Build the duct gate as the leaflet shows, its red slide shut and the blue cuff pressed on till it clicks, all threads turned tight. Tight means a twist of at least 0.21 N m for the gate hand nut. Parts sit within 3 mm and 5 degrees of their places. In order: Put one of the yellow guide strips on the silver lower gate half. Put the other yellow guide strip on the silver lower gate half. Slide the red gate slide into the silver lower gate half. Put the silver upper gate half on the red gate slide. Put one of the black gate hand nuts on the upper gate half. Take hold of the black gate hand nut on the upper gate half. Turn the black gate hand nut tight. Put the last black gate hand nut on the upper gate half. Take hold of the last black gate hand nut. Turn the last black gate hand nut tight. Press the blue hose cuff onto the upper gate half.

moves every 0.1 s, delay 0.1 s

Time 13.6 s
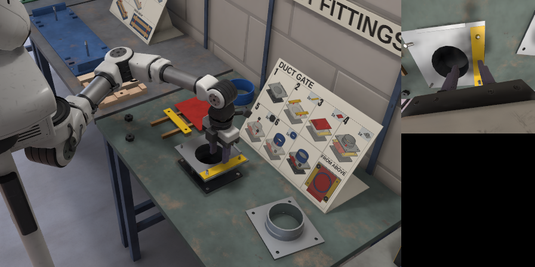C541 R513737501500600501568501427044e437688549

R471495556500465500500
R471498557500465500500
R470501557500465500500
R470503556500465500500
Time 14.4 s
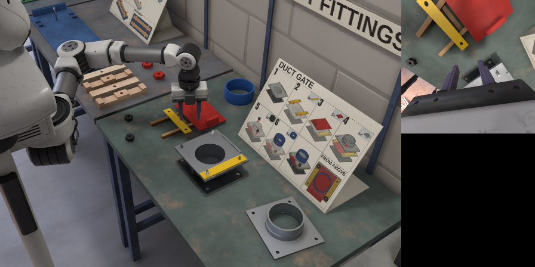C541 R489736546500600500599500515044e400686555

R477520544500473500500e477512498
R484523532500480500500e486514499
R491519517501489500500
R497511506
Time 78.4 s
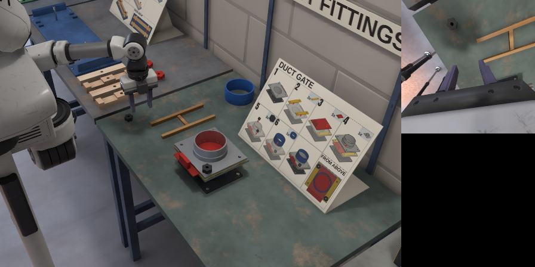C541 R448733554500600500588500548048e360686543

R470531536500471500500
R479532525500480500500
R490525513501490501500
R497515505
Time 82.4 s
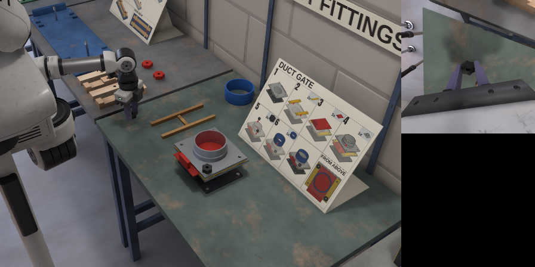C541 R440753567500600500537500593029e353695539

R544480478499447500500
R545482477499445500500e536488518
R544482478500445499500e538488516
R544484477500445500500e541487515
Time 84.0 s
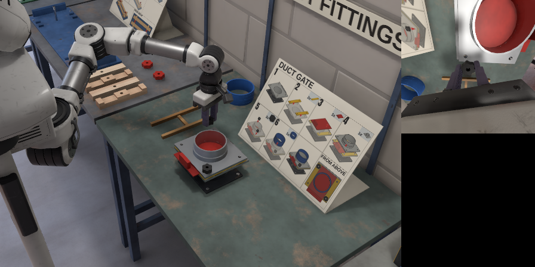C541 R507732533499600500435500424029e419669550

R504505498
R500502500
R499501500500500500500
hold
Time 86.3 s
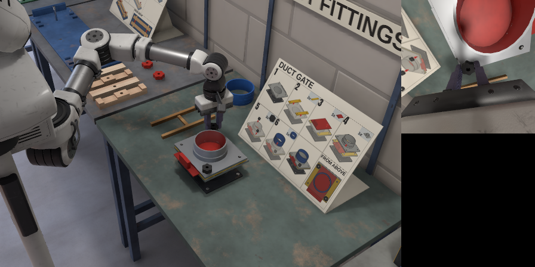C541 R510737532500600500410500455029e422674551

R500501500500565500500
R500501500500565500500e501514503
R500501500500564500500
R500501500500564500500
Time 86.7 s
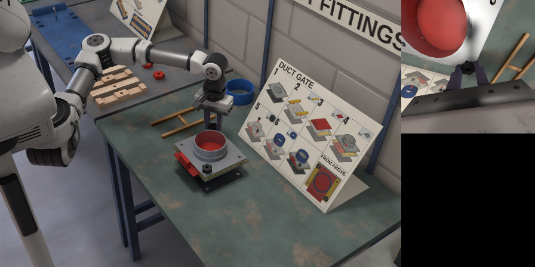C541 R510737532500600500414500551029e422679552

R500501501500565500500
R500501501500565500500
R500501501500564500500
R500501501500564500500
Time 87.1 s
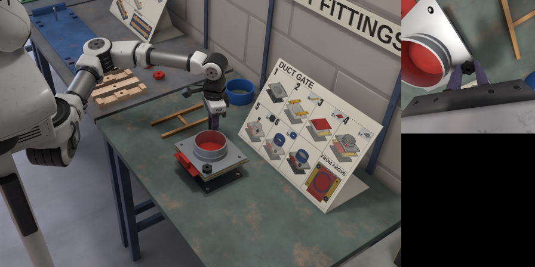C541 R510737532500600500486500599029e423683552

R500501501500564500500
R500501500500564500500
R501501500500564500500e501511501
R501501500500565500500
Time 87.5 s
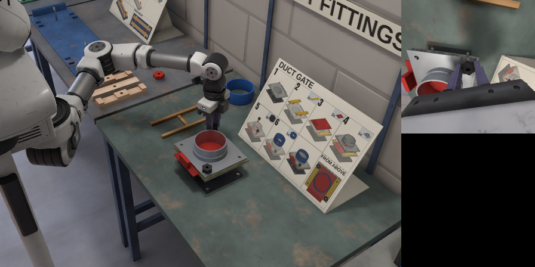C541 R510737532500600500567500574029e423685553

R501501501500565500500
R501501500500564500500
R501501500500564500500
R501501500500564500500
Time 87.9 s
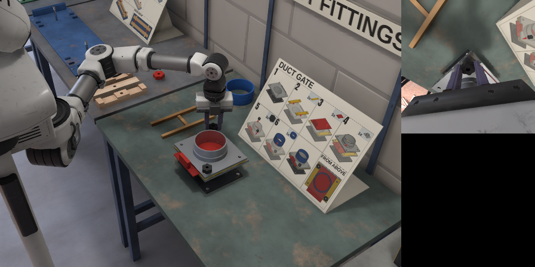C541 R510737532499600500600501506029e424689553

R501501500500565500500
R500501500500565500500
R500501500500564500500
R500501500500564500500
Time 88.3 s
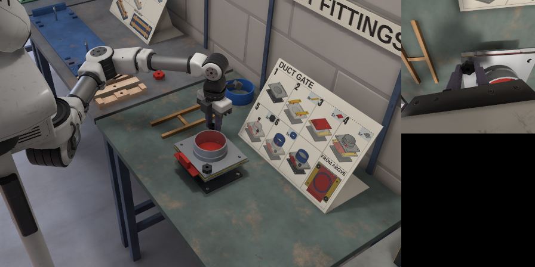C541 R510738532500600500559500419029e424690553

R500501500500560500500
R500501500500540500500
R500501500500517500500
hold
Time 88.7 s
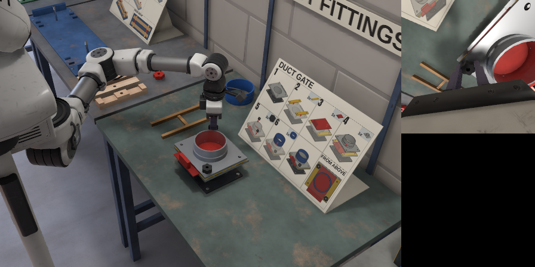C541 R510738532500600500495500400029e424691553

hold
R500501500500500500511
hold
hold
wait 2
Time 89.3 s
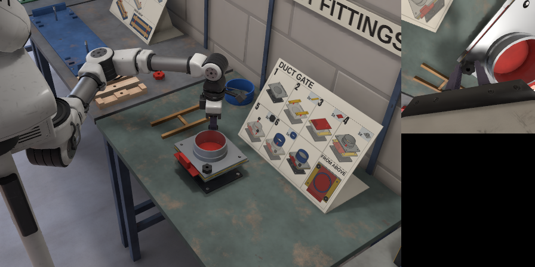C541 R510738532500600500494500400038e424691553

hold
R500499500500496500500e501504500
R500499500500476500500
R500499500500453500500
R500499500500440500500
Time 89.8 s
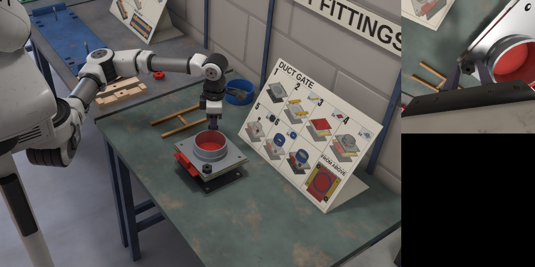C541 R510738532500600500506500400040e424692553

R500500500500437500500
R500500500500436500500
R500500500500436500500
R500500500500437500500
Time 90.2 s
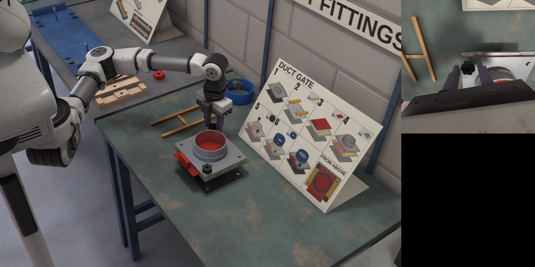C541 R510738532500600500579501438040e424690553

R500500500500437499500
R500500500500437499500e499498500
R500500500499437500500
R500500500499437500500
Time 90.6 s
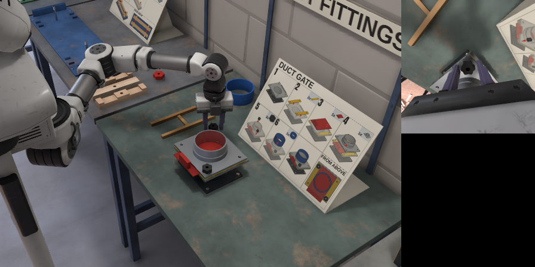C541 R510737532500600501598500521040e423688553

R500500500500436500500
R500500500500436500500
R500500500500437500500
R500500501500437500500
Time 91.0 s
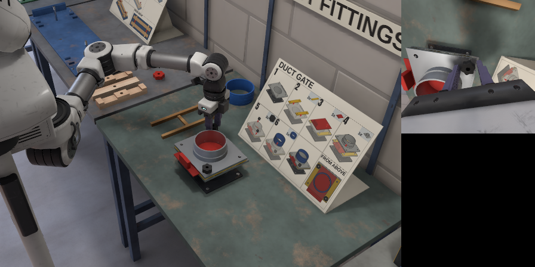C541 R510737532500600500547500588040e423685553

R500500500500437500500e500494499
R500500500500437500500
R500500500500437500500
R500500500500436500500
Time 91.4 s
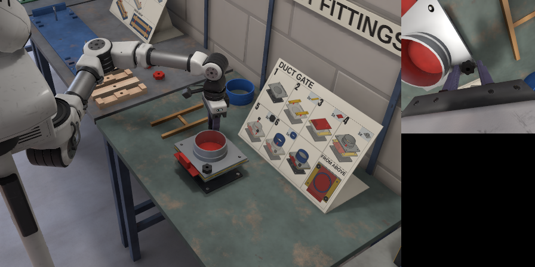C541 R510738532500600500463500593040e423683552

R500500500500436500500
R500500500500437500500e499492499
R500500500500437500500
R500500500500437500500
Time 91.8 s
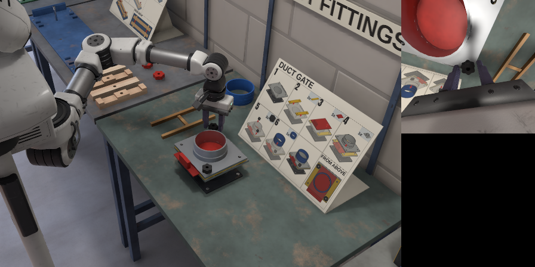C541 R510737532500600500405500531040e422679551

R500500500500441500481
R500500500500461500500
R500500500500483500500
hold
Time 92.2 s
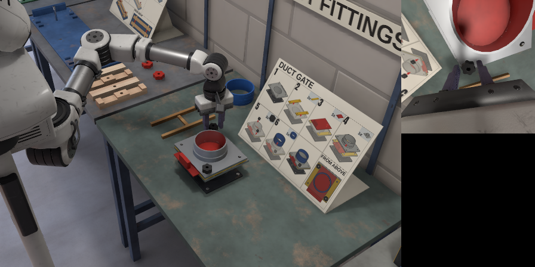C541 R510738532500600500410500457040e422675551

hold
R500500500
hold
hold
R500500500500525500500
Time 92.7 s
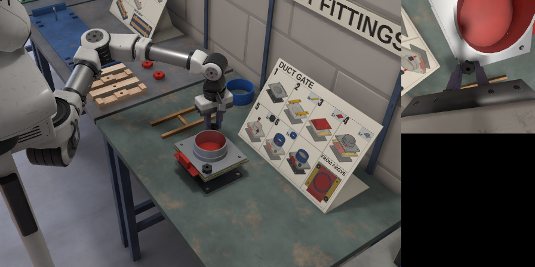C541 R510738532500600500411500455029e422675551

R500500500500549500500
R500500500500563500500
R500500500500563500500e500515503
R500500500500563500500
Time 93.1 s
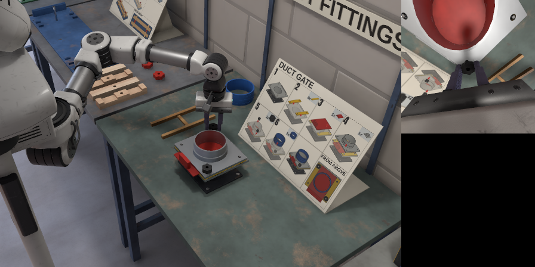C541 R510738532500600500401500517029e422677551

R500500500500563500500
R500500500500564500500
R500500500500564500500
R500500500500564500500
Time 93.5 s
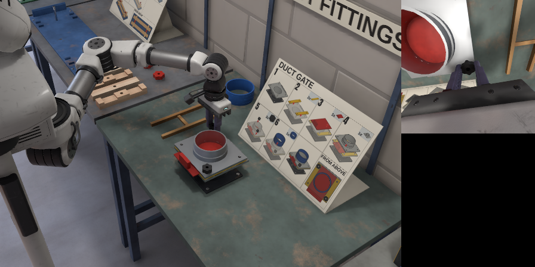C541 R510738532500600500450500586029e423682552

R500500500500564500500
R500500500500564500500
R500500500500564500500
R500500500500563500500
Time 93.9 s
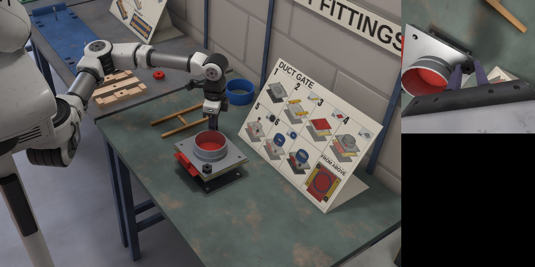C541 R510738532500600500534500594029e423685552

R500500500500563500500
R500500500500564500500
R500500501500564500500e500510501
R500500501500564500500
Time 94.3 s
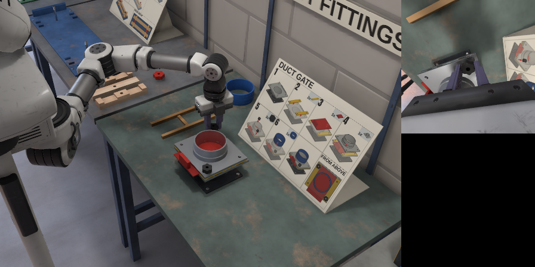C541 R510738532500600500594500534029e423687553

R500500501500563500500
R500500501500564500500
R500500501500564500500
R500500501500564500500
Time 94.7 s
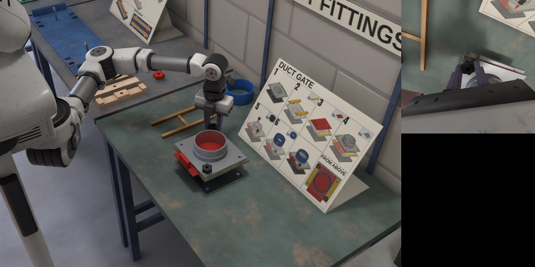C541 R510738532500600500586500449029e424690553

R500500501500563500500
R500500500500563500500
R500500500500560500510
R500500500500540500500
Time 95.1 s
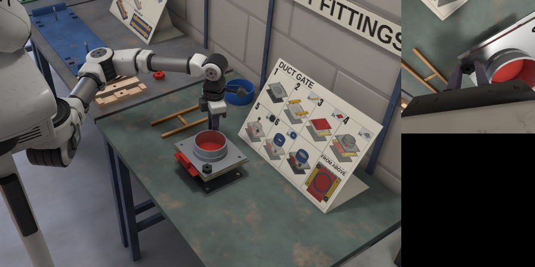C541 R510738532500600500517500401029e424691553

hold
hold
R500500500500500500500
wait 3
R500500500500476500500
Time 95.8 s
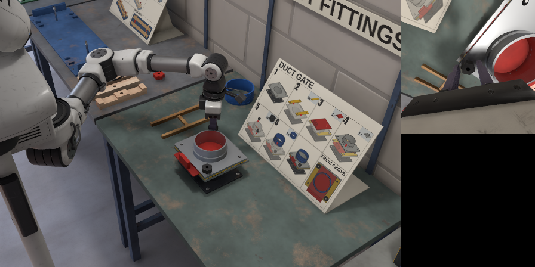C541 R510738532500600500492500400039e424692553

R500500500500451500500e500500500
R500500500500437500500
R500500500500437500500
R500500500500437500500
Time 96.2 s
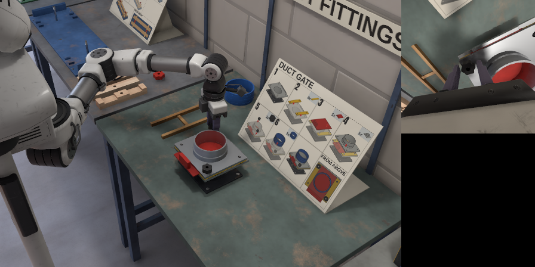C541 R510738532500600500543500410039e424692553

R500500500500437500500
R500500500499437500500
R500500500500437500500e500498500
R500500501500436500500
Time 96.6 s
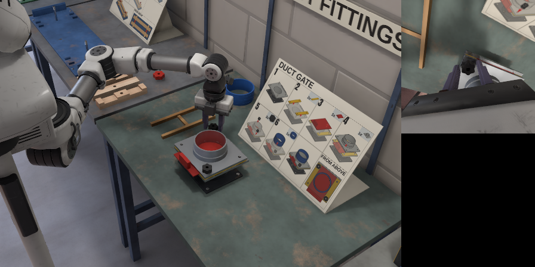C541 R510738532500600500597500475039e423689553

R500500500500436500500
R500500500500437500500
R500500500500437500500
R500500500500437500500
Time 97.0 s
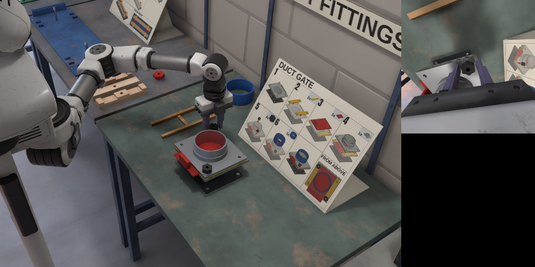C541 R510738532500600500581500558039e423687553

R500500500500437500500
R500499500500437500500
R500500500500436500500e498496500
R500500500500436500500
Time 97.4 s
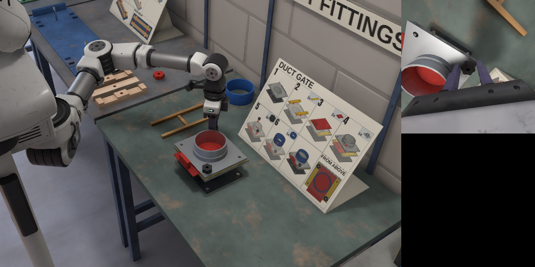C541 R510738532499600500508500600039e423684552

R500500500500437500500
R500500500500437500500
R500500500500437500500
R500500500500437500500
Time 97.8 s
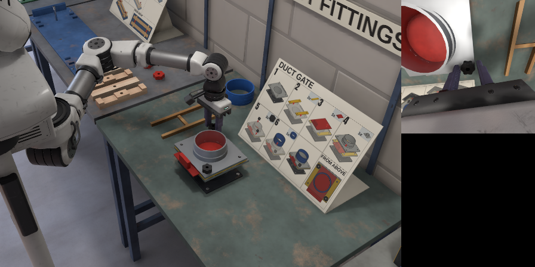C541 R510738532500600500429500570039e423682552

R500500500500437500500
R500500500500436500500
R500500500500440501482e501492498
R500499500500461500500
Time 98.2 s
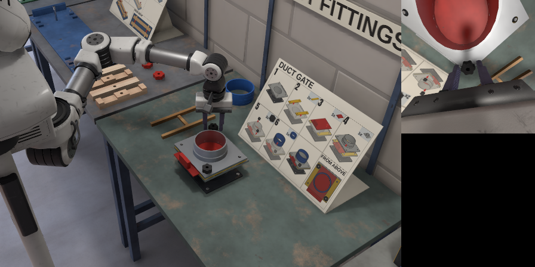C541 R510738532500600500400500490039e422677551

R500500500500484500500
R500500500
hold
hold
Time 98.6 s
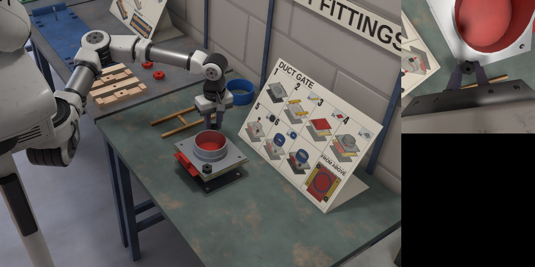C541 R510738532500600500410500457029e422676551

R500500500500524500500
R500500500500548500490
R500500500500562500500
R500500500500563500500
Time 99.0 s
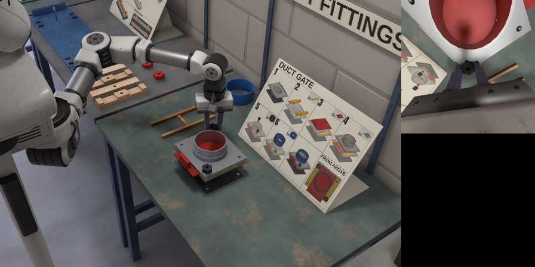C541 R510738532500600500400500497029e422677551

R500500500500564500500
R500500500500564500500
R500500500500564500500
R500500500500563500500
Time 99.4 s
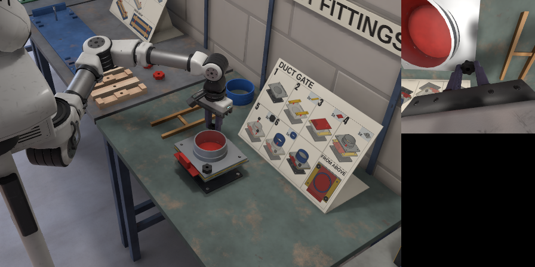C541 R510738532500600500434500575029e423681552

R500500500500563500500e499512502
R500500500500563500500
R500500500500564500500
R500500500500564500500
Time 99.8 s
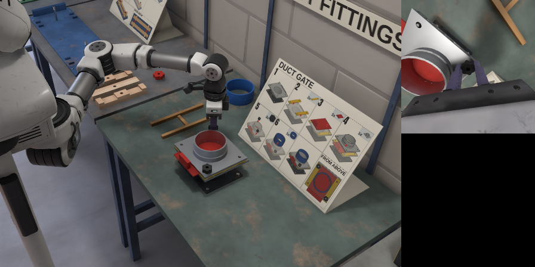C541 R510738532499600500514500599029e423685552

R500500500500563500500
R500500500500563500500
R500500500500563500500
R500500500500564500500
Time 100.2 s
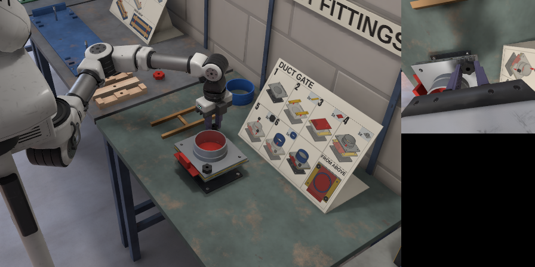C541 R510738532500600500585500553029e423687553

R500500500499564500500
R500500501499563500500
R500500501500563500500
R500500501500563500500e502507500
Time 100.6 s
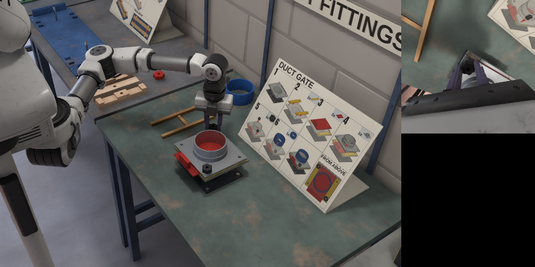C541 R510738532500600500595500469029e423689553

R500500500500564500500
R500500500500564500500
R500500500500563500500
R500500500500559500511
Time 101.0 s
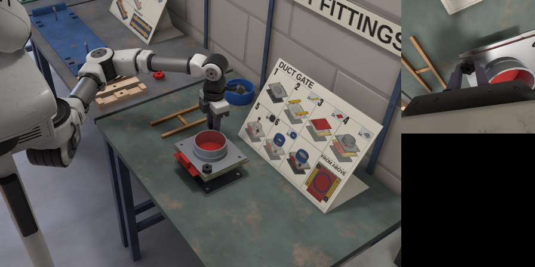C541 R510738532500600500547500411029e424692553

R500500500500539500500
R500500500500517500500
hold
hold
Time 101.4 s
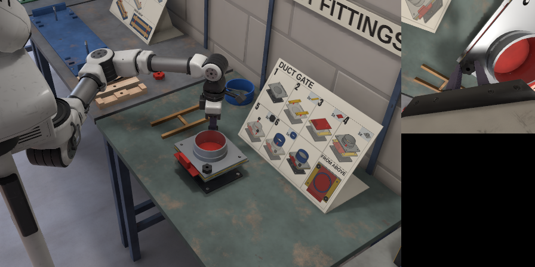C541 R510738532500600500492500400037e424692553

hold
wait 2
R500500500500476500500
R500500500500452500500
R500500500500438500500e500499500
